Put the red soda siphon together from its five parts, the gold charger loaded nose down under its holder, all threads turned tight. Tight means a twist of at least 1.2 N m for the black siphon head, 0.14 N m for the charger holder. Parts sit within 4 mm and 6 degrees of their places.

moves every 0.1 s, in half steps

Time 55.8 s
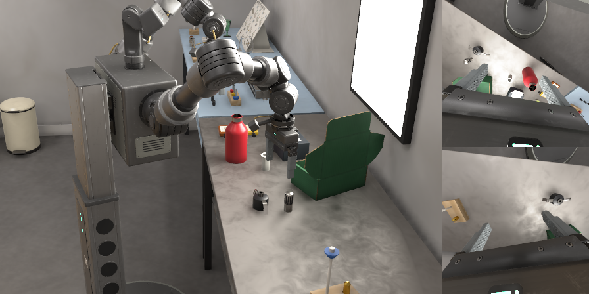C526 R547695613500600500457500590110e503603573 L498667706500600500457500590110e466589762

hold
R500496500 L500496500
R500488500e500488500 L500488500e500488500
R500474500e500474500 L500476500e500474500
R498462501e502460499 L498462501e501460502
R498452501e500454500 L498452501e500454500
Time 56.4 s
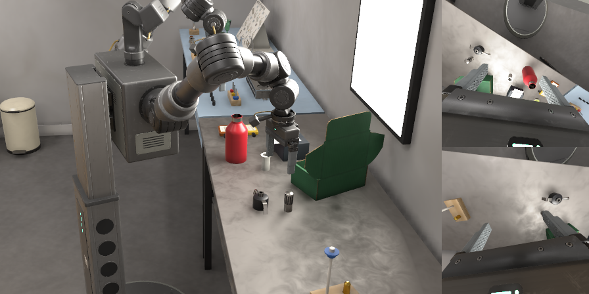C526 R548690613500600500457500590110e503599573 L498663706500600500457500590110e466585762

R498442501e497448502 L498442501e495448499
R500444500e495448503 L500444500e495450499
R500450500e498454501 L500450500e497454499
R500456500e500456500 L500456500e500456500
R500456500e500456500 L500456500e500454500
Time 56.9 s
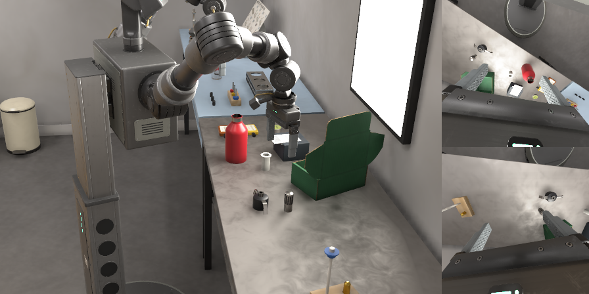C526 R547678613500600500457500590110e502587573 L498650706500600500457500590110e465573762

R500456500e500454500 L500454500e500454500
R500452500e500454500 L498452501e500454500
R498456501e502456499 L498456501e501456502
R498456501e502456499 L498458501e501456502
R498456501e500456500 L500456500e500456500
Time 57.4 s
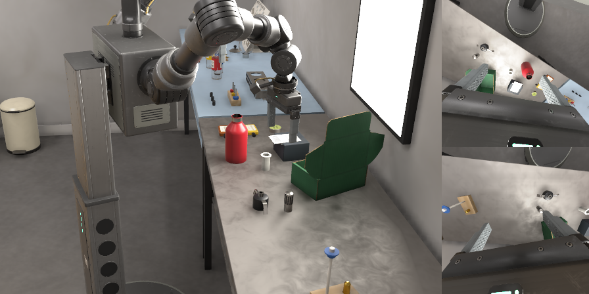C526 R547666613500600500457500590110e502575573 L498638706500600500457500590110e465561762

R500454500e500456500 L500456500e500456500
R500456500e500456500 L500456500e500456500
R500458500e502456499 L498458501e501456502
R500454500e501454502 L500454500e500454500
R500456500e502456499 L500456500e503456501
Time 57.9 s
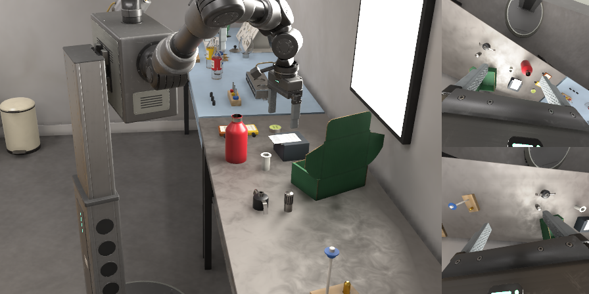C526 R547655613500600500457500590110e502564573 L498627706500600500457500590110e465550762

R500464500e506460499 L500464500e505460501
R500478500e506472499 L498478501e506470503
Le504486502
hold
hold
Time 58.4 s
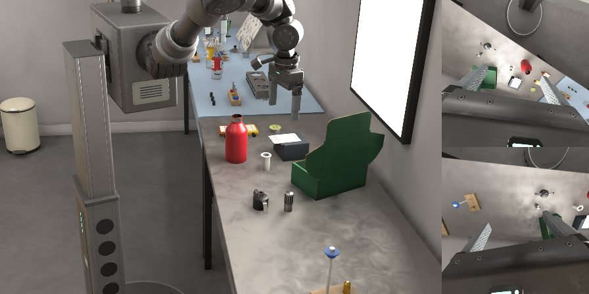C526 R548650613500600500457500590110e503558573 L498622706500600500457500590110e466544762

hold
hold
R498498501
B503500494
B510500479
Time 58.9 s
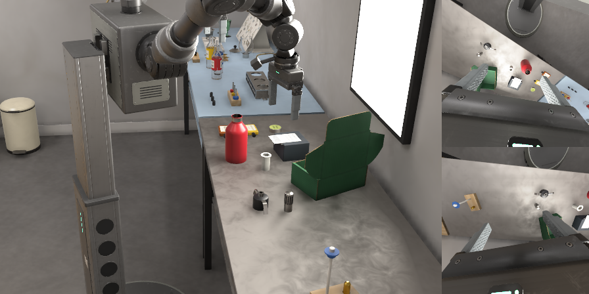C526 R547650612500600500457500590110e503558572 L498622705500600500457500590110e466544762

B520499460
R503502498 L508500498 B527499445
B530498440
B529499443
B524499453
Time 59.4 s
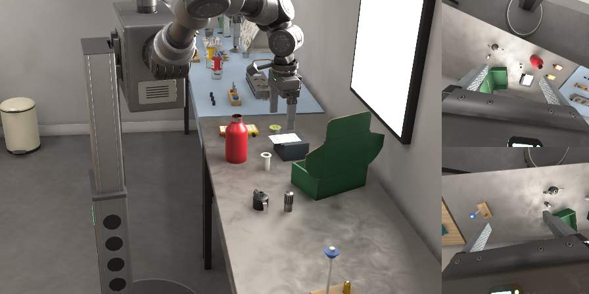C526 R545650595500600500474500597110e493558564 L513622696500600500474500597110e491544757

B514500473
hold
R491494505 L488496507
hold
hold
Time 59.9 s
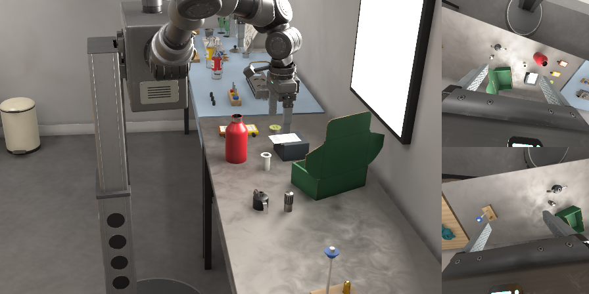C526 R542649591500600500479500598110e491558562 L515622693500600500479500598110e497544755

hold
hold
hold
hold
hold
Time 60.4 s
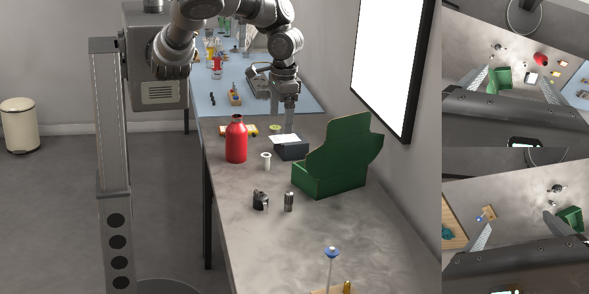C526 R544650591500600500479500598110e491558562 L516622693500600500478500598110e497544755

hold
L502518515500498500460
L504540530500496500500
L505570553500490500500
L504590570500486500500
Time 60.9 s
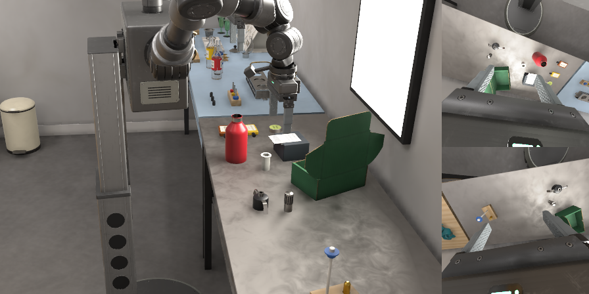C526 R543650591500600500479500598110e491558562 L516627697500600500477500597086e502548761

L504602581500484500500
L503606584500482500500
L502608582500480500500
L503606580500478500500
L504606579500478500500e536568560
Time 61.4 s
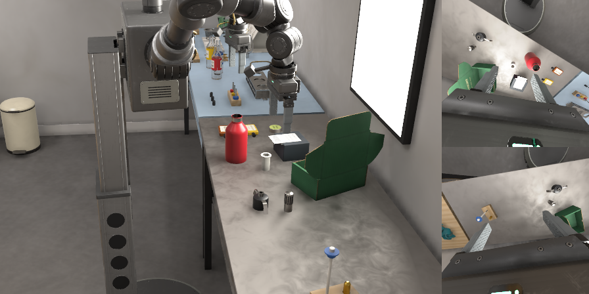C526 R543649591500600500479500598110e491558562 L517655718500600500460500592070e514564777

L504606581500478500500e530570559
L504606581500478500500
L502606582500478500500
L504606581500480500500
L504608581500482500500
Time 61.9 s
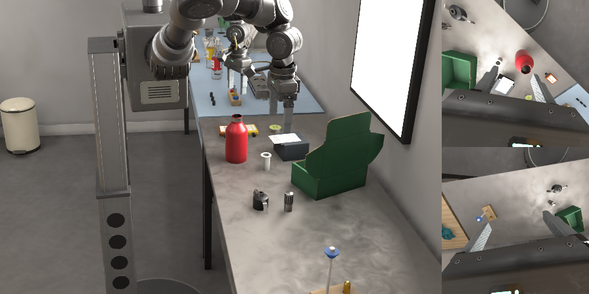C526 R543649591500600500479500598110e491558562 L518682738500600500444500583070e521584793

L505608576500484500500e503594563
L503604568502484499500
L501586546
L501564525502494499500
L501534509
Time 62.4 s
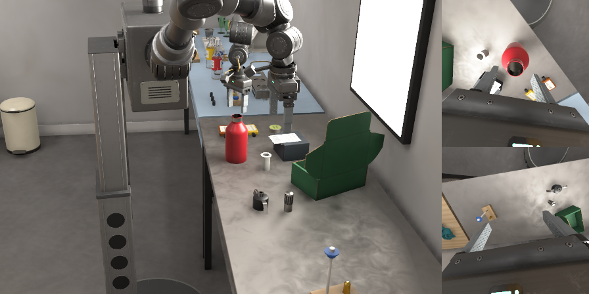C526 R543649592500600500479500598110e491558562 L519706753500600500435500576070e521605804

hold
L499500498499500498500
hold
hold
hold
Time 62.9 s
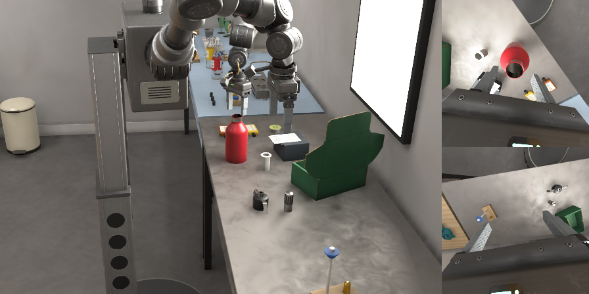C526 R543650591500600500479500598110e491558562 L519707753500600500435500576070e521607805

L502514499500500500487
L502530496
L501540497
L502538499
L500524500
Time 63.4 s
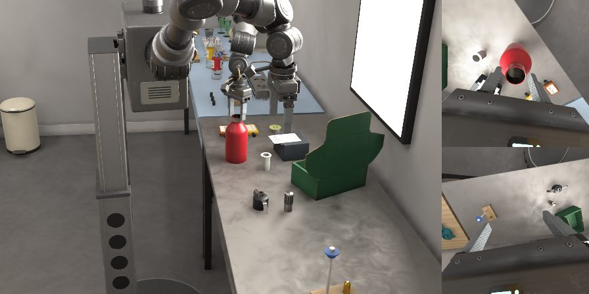C526 R543650591500600500479500598110e491558562 L519713752500600500435500576057e522613804

L498510501
hold
L498500501500500500470
L500500500
hold
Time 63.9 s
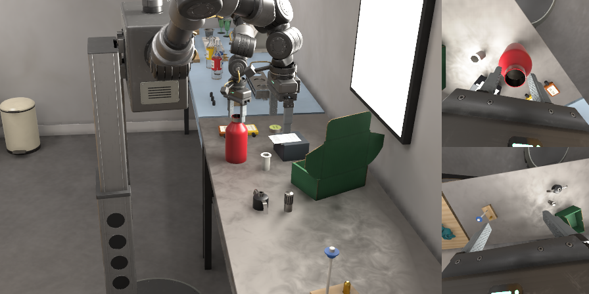C526 R543650591500600500479500598110e491558562 L519715752500600500435500576057e522614804

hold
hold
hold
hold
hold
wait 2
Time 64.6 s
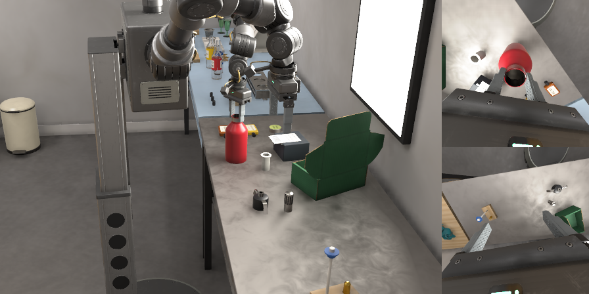C526 R543650591500600500479500598110e491558562 L519715753500600500435500576041e522614804

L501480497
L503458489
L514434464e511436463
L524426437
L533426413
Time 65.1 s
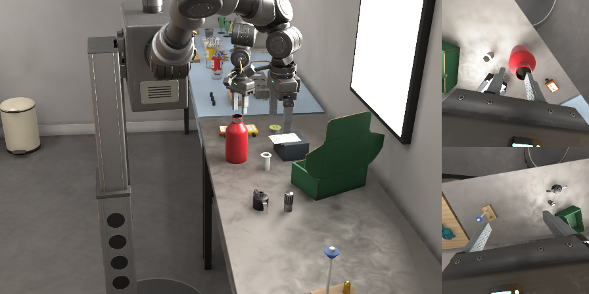C526 R543649592500600500479500598110e491558562 L522703744500600500435500576039e524604798

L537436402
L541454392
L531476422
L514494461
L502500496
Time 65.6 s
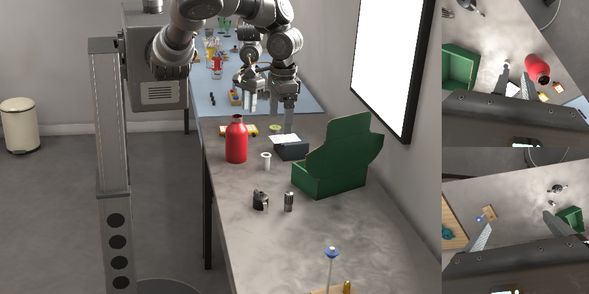C526 R543650591500600500479500598110e491558562 L529695726500600500435500576027e529597780

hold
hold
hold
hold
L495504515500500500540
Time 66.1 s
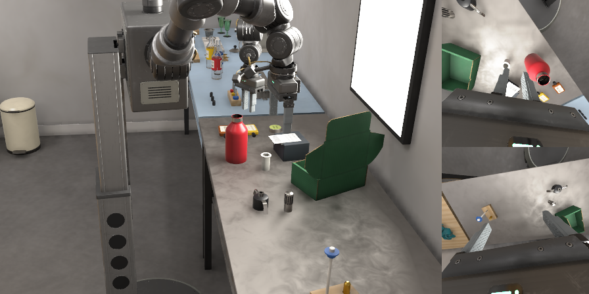C526 R543650591500600500479500598110e491558562 L529695727500600500435500576027e529597780

L485508537500500500540
L473516569500500500538
L465522590
L461532599
L463540591
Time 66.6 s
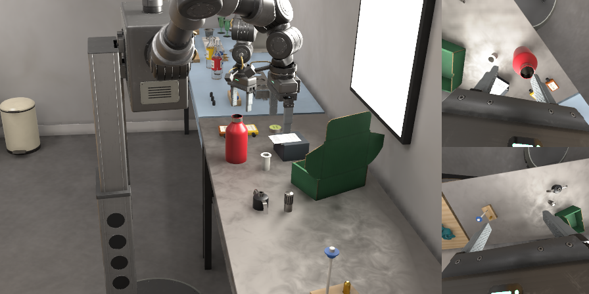C526 R543649591500600500479500598110e491558562 L523699743500600500435500576070e524601796

L475544564
L487542533e491530528
L497526511e499518503
hold
hold
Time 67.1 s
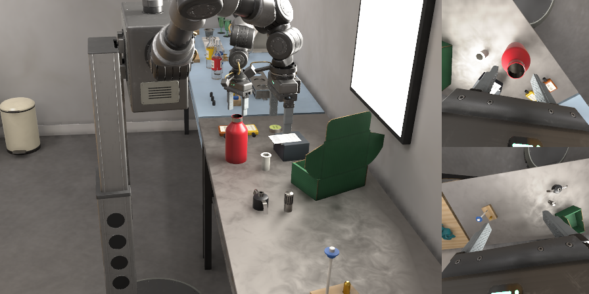C526 R543650591500600500479500598110e491558562 L519707752500600500435500576070e522607804

hold
hold
hold
L500518500500500500487
L500536500
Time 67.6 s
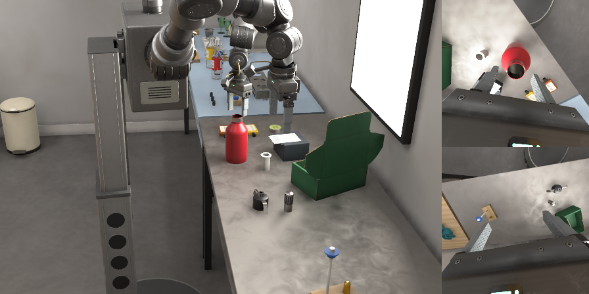C526 R543649591500600500479500598110e491558562 L519709752500600500435500576062e522608804

L498546501
L498542501
L498528501
hold
hold
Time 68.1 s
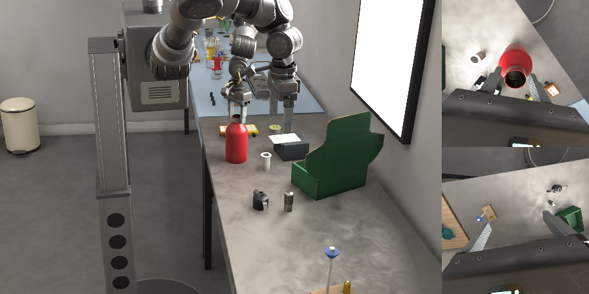C526 R543649591500600500479500598110e491558562 L519716752500600500435500576057e523616804

L500500500500500500470
L500500500
hold
hold
hold
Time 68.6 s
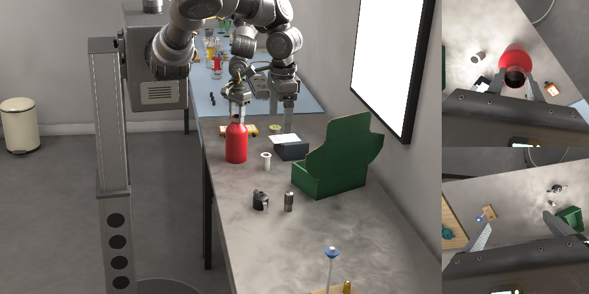C526 R543650591500600500479500598110e491558562 L519716752500600500435500576041e523616804

hold
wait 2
L501490497
L500480493
L503480470
L505486446
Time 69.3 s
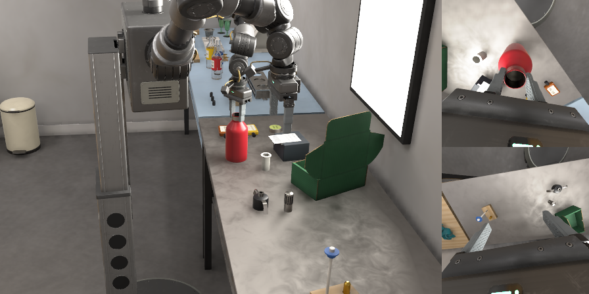C526 R543649592500600500479500598110e491558562 L519714750500600500435500576041e524614802

L508490419
L510492403e538494403
L515496396e535496398
L522498399e527504400
L529500404e520508407
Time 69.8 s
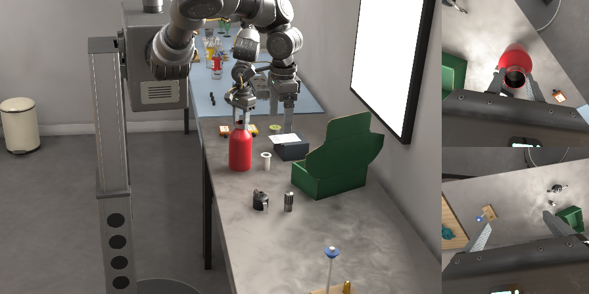C526 R543650591500600500479500598110e491558562 L523713727500600501435499576041e532614779

L539498408e515504415
L550498415e510500422
L557498420e506502427
L553500432e503506438
L542504445e501504446
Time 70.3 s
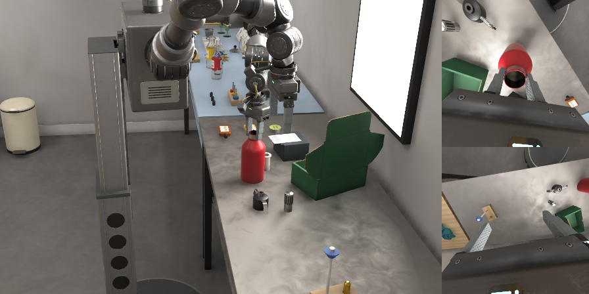C526 R543650591500600500479500598110e491558562 L535714706499600500435499576041e535615760

L524508470
L512512488
L501510502
hold
hold
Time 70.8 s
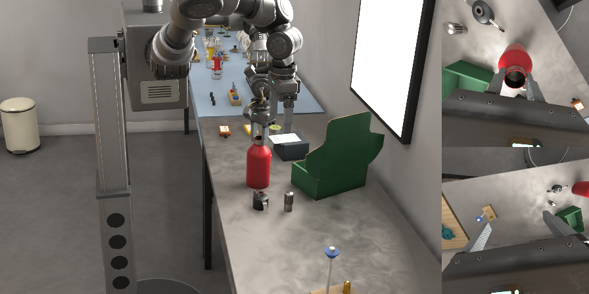C526 R543650591500600500479500598110e491558562 L538716702500600500435500576041e535617755

hold
hold
L500500500500500500527
hold
hold
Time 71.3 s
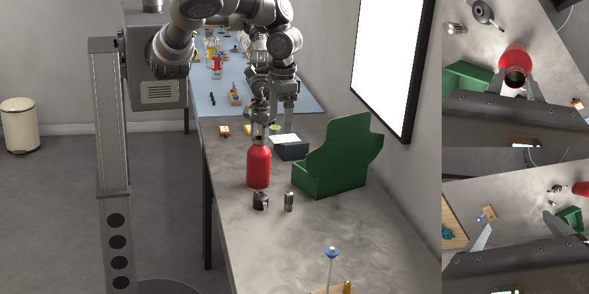C526 R543650591500600500479500598110e491558562 L538716702500600500435500576046e535617755

hold
hold
hold
L498490501
L498470501
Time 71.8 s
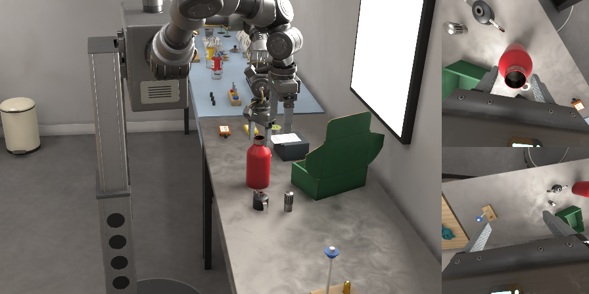C526 R543650591500600500479500598110e491558562 L538716702500600500435500576068e535617756

L502450508500496500500
L507436519500488500500
L514444547500474500500
L525472583500456500500
L532508606501442502500
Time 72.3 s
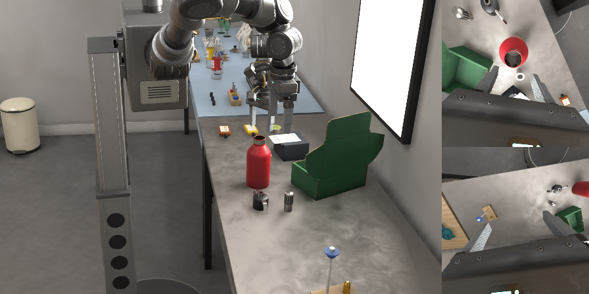C526 R543650591500600500479500598110e491558562 L541704711500600500423500564068e534608765

L534540610501432502500
L529568589500428500500
L521594567500428500500
L513610541500432500500
L506616522502440499500
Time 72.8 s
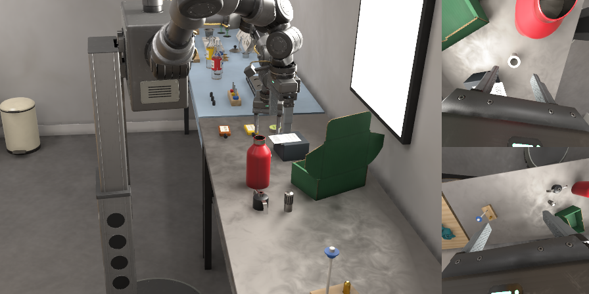C526 R543649592500600500479500598110e491558562 L547722731499600500400499509068e531624782

L503600510502454499500
L500578504501472497500
L501548502499486498500
hold
hold
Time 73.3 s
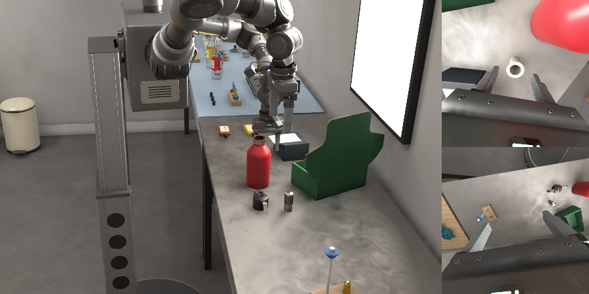C526 R543650591500600500479500598110e491558562 L548739733500600500401500485068e530637781

hold
hold
L502512499500500500488
L502522499
L500528500
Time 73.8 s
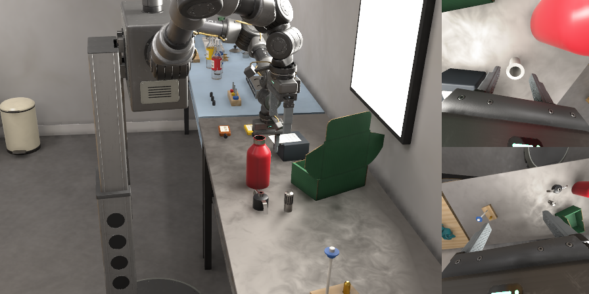C526 R543650591500600500479500598110e491558562 L548741732500600500401500485056e530639780

L500526500
L500518500
hold
hold
L500500500500500500478
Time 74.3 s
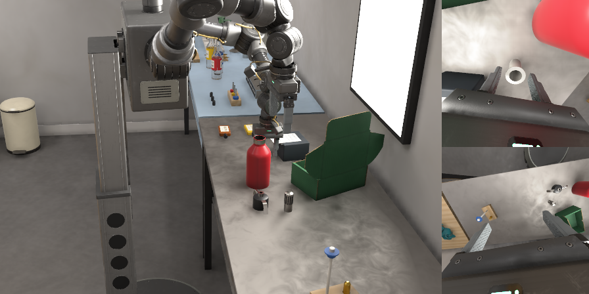C526 R543650591500600500479500598110e491558562 L548744732500600500401500486056e530641780

hold
hold
hold
hold
hold
L498478501500496500494
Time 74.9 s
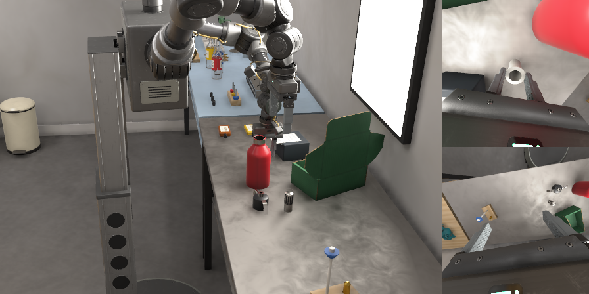C526 R543650591500600500479500598110e491558562 L548745732500600500401500486039e530641779

L499452498500488500500
L500418496500468500500
L496396489500446500500
L493378481500428500500e509420507
Re498500501 L489376469500416500500e512400486
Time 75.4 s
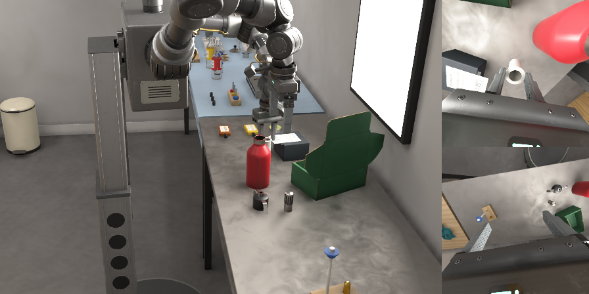C526 R543650591500600500479500598110e491558562 L547724730500600500411500454039e531629783

Re498502501 L486378460501410502500e511386468
L483382452501406502500e506384455
L481386444501406502500e499382447
L478396434500410500500e495400445
L472424417500418500500e497428428
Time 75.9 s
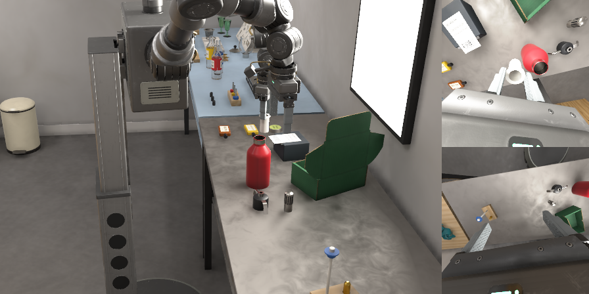C526 R543650591500600500479500598110e491558562 L543696718501600500469500405039e532602772

L468458405498428501500e499460412
L473500423499450503500e503492422
L486524453500472500500
L496524481
hold
